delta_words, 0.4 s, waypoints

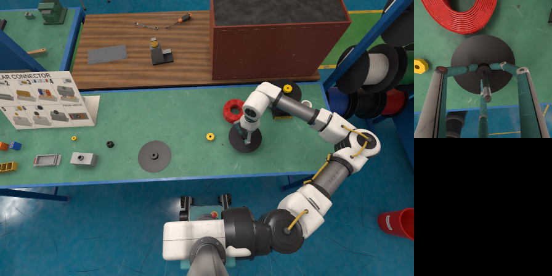R 189 937 375, 5 100 -1, 87 -4 -50, 33, tips 0 -20 198, 20 13 199, -21 14 200. Base. Camera 984, 0 93 36, 100 1 0

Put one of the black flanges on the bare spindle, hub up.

R right 2 up 26 away 1 tipaway 0 open 6t500497500i502501500m497501500
